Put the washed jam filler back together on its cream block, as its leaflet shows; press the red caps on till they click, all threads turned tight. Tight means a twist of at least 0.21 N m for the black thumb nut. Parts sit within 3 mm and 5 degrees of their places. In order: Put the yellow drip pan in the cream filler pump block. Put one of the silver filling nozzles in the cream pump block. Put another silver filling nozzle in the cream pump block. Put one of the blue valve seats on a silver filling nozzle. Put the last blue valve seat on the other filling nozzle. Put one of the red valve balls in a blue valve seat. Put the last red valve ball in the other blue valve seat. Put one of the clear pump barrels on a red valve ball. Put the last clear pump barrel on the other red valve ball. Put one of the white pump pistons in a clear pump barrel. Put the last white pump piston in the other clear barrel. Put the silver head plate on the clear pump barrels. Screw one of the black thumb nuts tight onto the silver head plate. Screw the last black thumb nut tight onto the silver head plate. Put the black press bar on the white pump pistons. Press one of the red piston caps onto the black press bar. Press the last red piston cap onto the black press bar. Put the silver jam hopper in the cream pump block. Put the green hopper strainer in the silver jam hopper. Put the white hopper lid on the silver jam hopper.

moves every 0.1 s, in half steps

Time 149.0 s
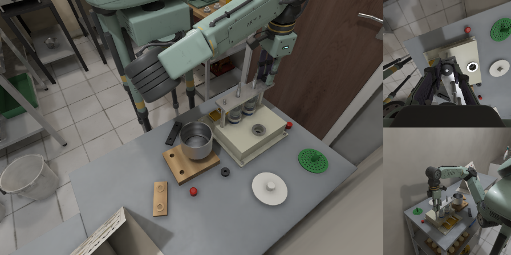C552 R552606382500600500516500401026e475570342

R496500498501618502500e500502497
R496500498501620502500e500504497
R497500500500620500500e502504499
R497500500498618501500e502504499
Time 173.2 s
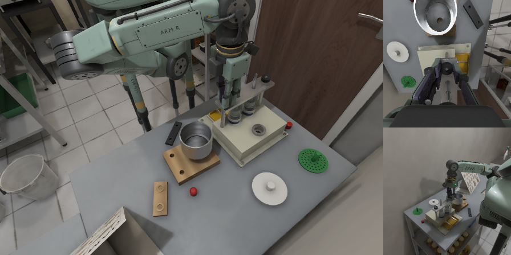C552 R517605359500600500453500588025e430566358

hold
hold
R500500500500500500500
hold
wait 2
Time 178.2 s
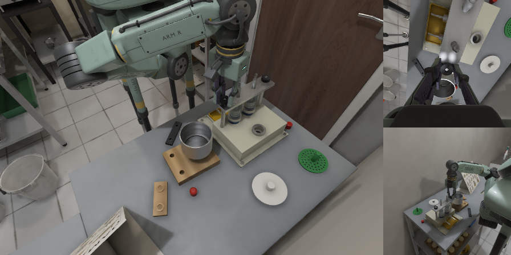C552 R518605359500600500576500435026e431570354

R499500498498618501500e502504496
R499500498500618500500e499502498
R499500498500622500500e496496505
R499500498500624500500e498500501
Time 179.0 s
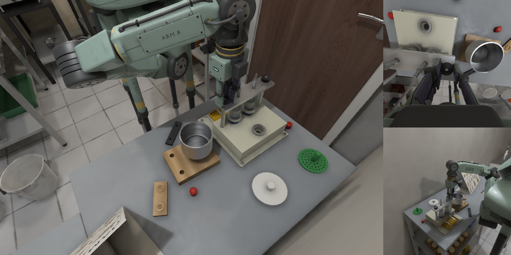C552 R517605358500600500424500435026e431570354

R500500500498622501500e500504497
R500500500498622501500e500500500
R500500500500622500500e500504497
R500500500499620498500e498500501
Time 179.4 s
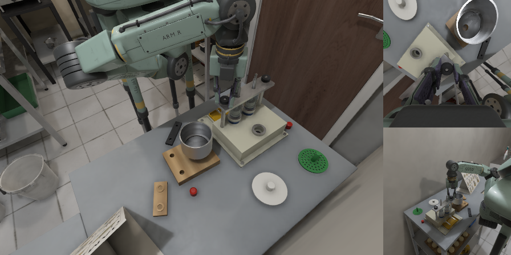C552 R517605359500600500404500528026e431570354

R500500500500618500500e496492508
R500500500500622500500e493480517
R500500500500618500500e494480519
R500500500498582501500e498488511
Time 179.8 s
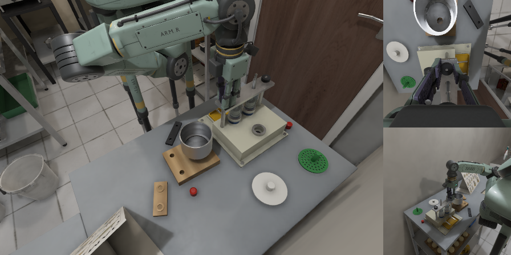C552 R517605359500600500458500591026e430567357

R499500498498534501500
hold
hold
R499500498500450500507
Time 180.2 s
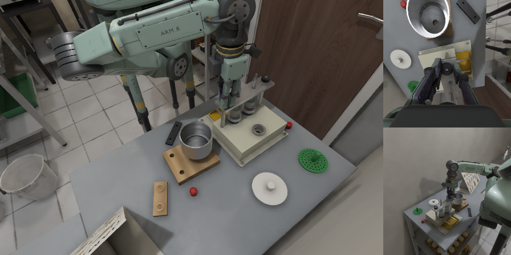C552 R517605359500600500462500592026e430567357

R499500498500402500500
R499500498500380500500
R500502500500380500500e524548461
R500502500501378502500e511514487
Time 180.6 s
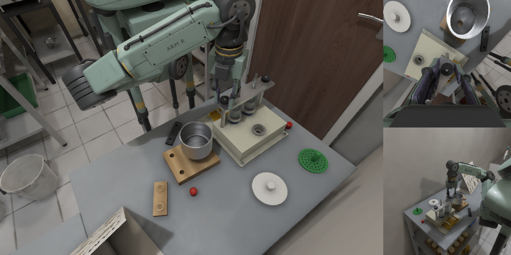C552 R517605358500600500405501532033e435580347

R500500500500380503500e502498499
R502500499500378500500e502500499
R502500499500380500500e498498501
R500500500500380500500e500496503
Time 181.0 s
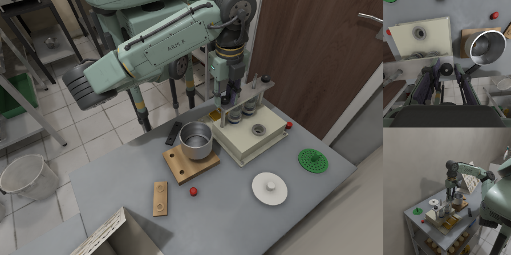C552 R517605358500600500415500447033e435579347

R500500500500382500500e502502499
R502500499500378500500e498498501
R502500499500380500500e501496502
R500500500500380500500e502500499
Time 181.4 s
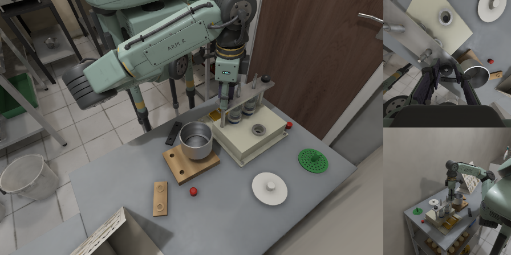C552 R517605358500600500477500403033e435579347

R500500500500380500500e501498502
R500500500500380500500e501498502
R501500502500380500500e503502498
R501500502500382500500e501496502
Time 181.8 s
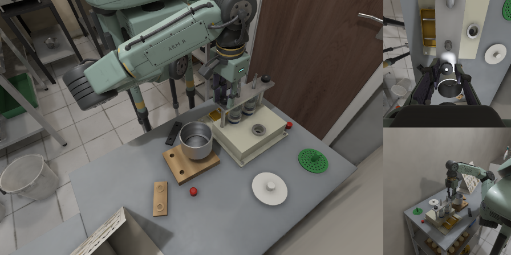C552 R518605358500600500568500427033e435579346

R500500500500380500500e501498502
R500500500500380500500e503504498
R500500500500378500500e500500500
R501500502500380500500e498498501
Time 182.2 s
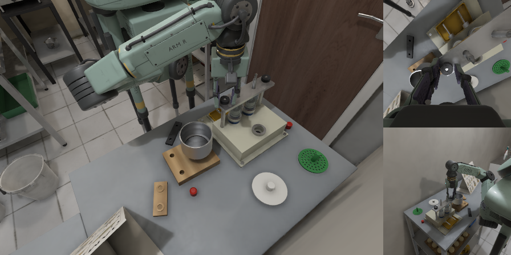C552 R518605358500600500600500505033e435579346

R500500503500378500500e502500499
R500500500500378500500e500500500
R500500500500378500500e500500500
R498500501500382500500e502506496
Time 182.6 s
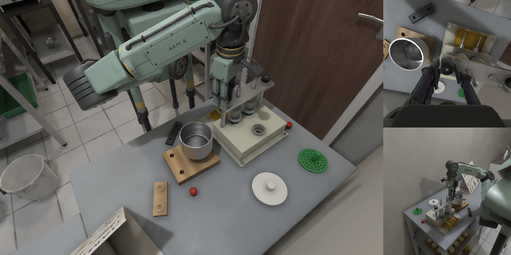C552 R518605359500600500559500581033e435579346

R498500501500390500491e511522485
R500500500500430500500
R500500500500482500500
R500500500500546500500e482468523
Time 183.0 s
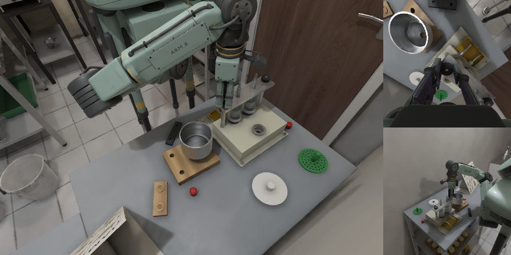C552 R517605359500600500527500596026e437583344

R499500498500592500500e467438546
R500500497500614500500e467428558
R500500497500620500500e480452541
R500500497500622500500e494482516
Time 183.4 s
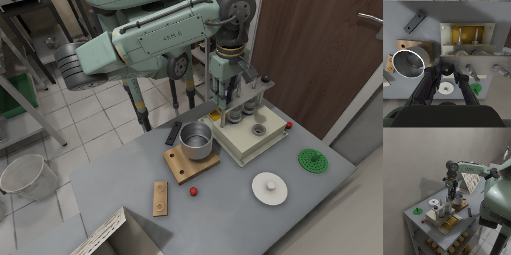C552 R518605359500600500588500547026e431571353

R500500497500620500500e500496503
R500500497498622501500e500496503
R499500498498620501500e502500499
R499500498498622501500e500502497
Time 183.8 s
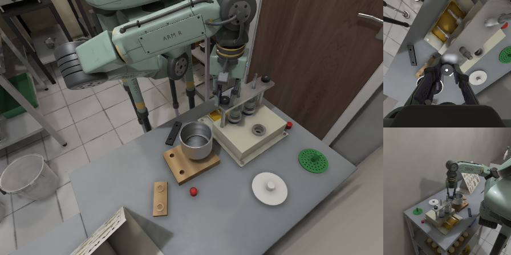C552 R518605359500600500592500461026e431570354

R499500498500620500500e498498501
R499500498500622500500e498500501
R499500498500620500500e498500501
R499500498498620501500e500504497
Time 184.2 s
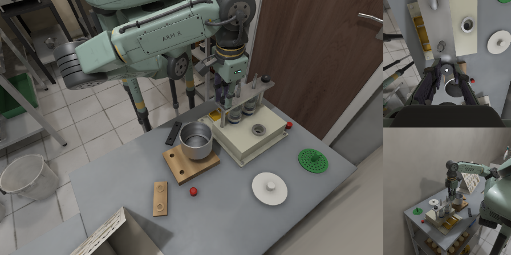C552 R517606358500600500529500404026e431570354

R499500498498620501500e499502498
R499500498500620500500e498496504
R499500498500620500500e498500501
R499500498500622500500e500500500
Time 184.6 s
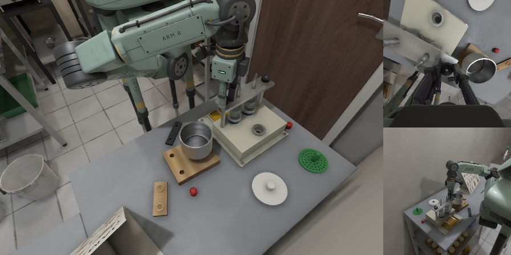C552 R517606358500600500445500417026e431570354

R499500498500620500500e500504497
R499500498500620500500e500500500
R500500500498622501500e498496504
R500500500498622501500e500498500
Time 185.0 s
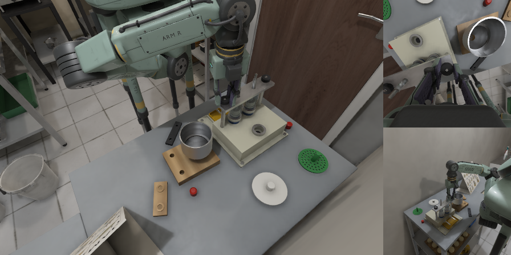C552 R517606359500600500401500489026e431570354

R500500500499620498500e498500501
R500500500499618498500e499504498
R500500500500620500500e497492507
R500500500500620500500e494474522
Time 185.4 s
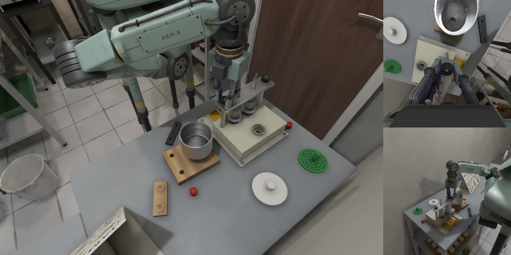C552 R517606359500600500428500570026e431570355

R500500500500612500500e491470529
R500500500500570500500
R500500500500528500500
hold
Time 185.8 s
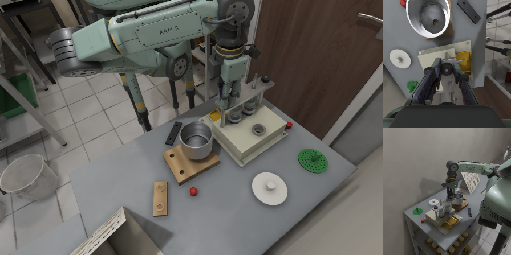C552 R517606359500600500464500593026e429565359

hold
R499500498500450500507
R499500498500402500500
R499500498500384500500
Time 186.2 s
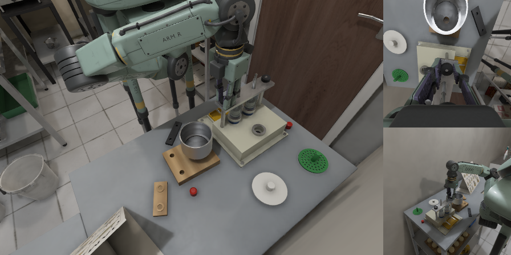C552 R517606359500600500435500576026e431572353

R500500500500380500500e526554454
R500500500500382500500e515528477
R500500500500380500500e504506495
R499500498500378500500e501498502
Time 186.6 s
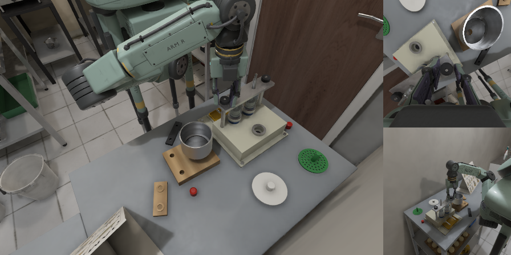C552 R517606358500600500401500488033e435579347

R502500499500378500500e502500499
R502500499500378500500e501496502
R500500500498378501500e501498502
R500500500498380501500e503502498
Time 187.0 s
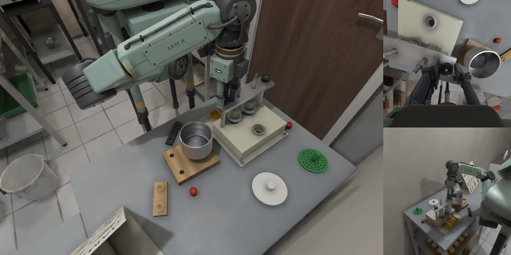C552 R517606358500600500446500416033e435579347

R500500500500382500500e504506495
R502500499500380500500e502500499
R502500499500378500500e501498502
R501500502500378500500e501498502
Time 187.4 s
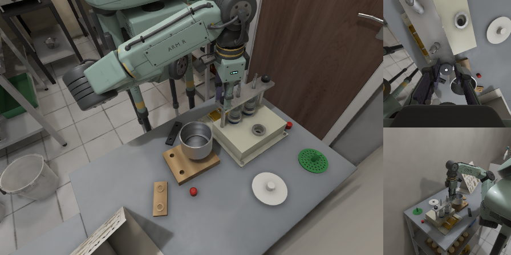C552 R517605358500600500529500404033e435580346

R501500502500380500500e500498500
R500500500500380500500e500496503
R500500500500380500500e500496503
R500500500500380500500e502502499
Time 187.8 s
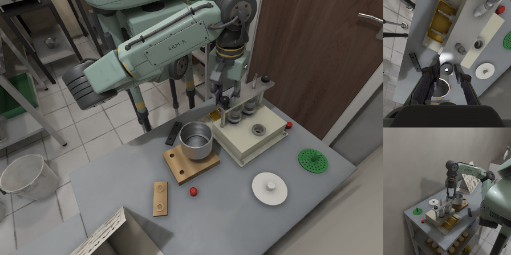C552 R518605358500600500592500461033e435579347

R500500500500378500500e503502498
R500502500500378500500e498498501
R501500502500380500500e500496503
R500500503500380500500e502500499
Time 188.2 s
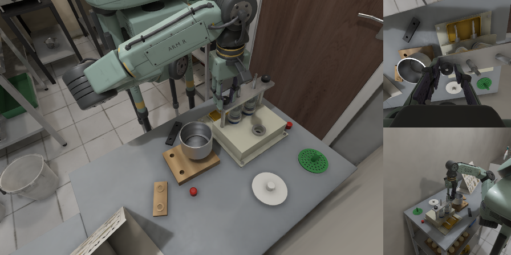C552 R518606359500600500589500546033e435579347

R498500501500380500500e498498501
R500500500500380500500e506512491
R500500500500388500491e514526482
R500500500500428500500e512520486
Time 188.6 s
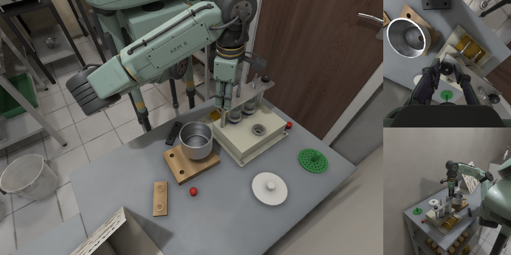C552 R518606359500600500528500596028e437582345

R499500498500482500500
R500500500500544500500e482470523
R500500500500592500500e470442544
R500500500500616500500e467426558
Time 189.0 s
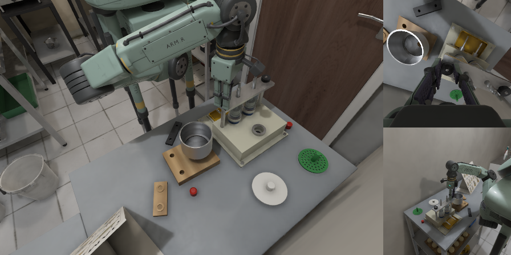C552 R517606359500600500563500578026e434577349

R500500500500620500500e480450541
R500500500498620501500e494480516
R500500500500620500500e500496503
R500500500500622500500e498498501
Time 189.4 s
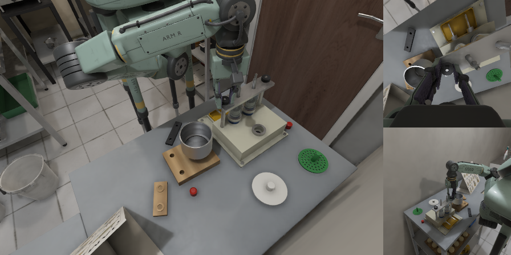C552 R517606359500600500600500502026e431570354

R500500500500620500500e502502499
R500500500500620500500e502502499
R500500497500622500500e502504496
R500500497500622500500e502502499
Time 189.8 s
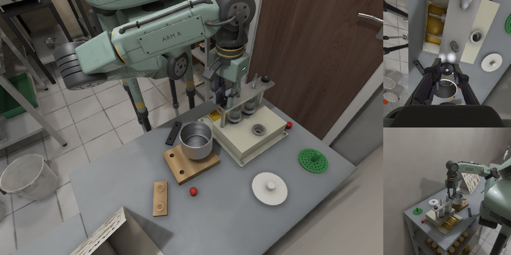C552 R517606359500600500565500424026e431571354

R500500497500620500500e500498503
R499500498500618500500e500500500
R499500498500622500500e499502498
R499500498498622501500e500496503
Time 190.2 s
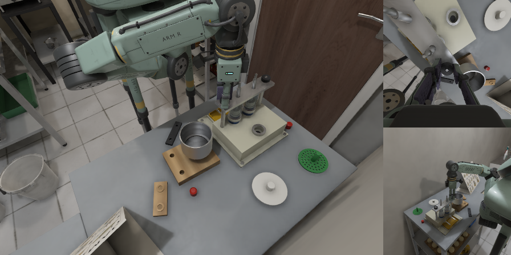C552 R517606359500600500483500401026e431571354

R499500498498620501500e500500500
R499500498500620500500e500500500
R499500498500620500500e500504497
R499500498500622500500e500500500
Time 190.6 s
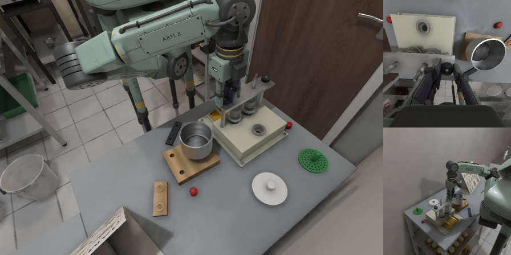C552 R517606359500600500414500449026e431571354

R499500498498620501500e496496505
R499500498498622501500e498500501
R499500498498620501500e498500501
R499500498500618500500e499504496
